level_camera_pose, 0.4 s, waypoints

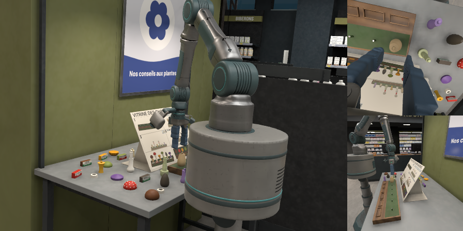R 40 437 1674, -1 100 0, -65 -1 -76, 50. Base. Camera 569, 1 17 98, 100 -7 0
R510609668499600500435499424050 B500500500

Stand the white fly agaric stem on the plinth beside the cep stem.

R491599666500600500412500453050
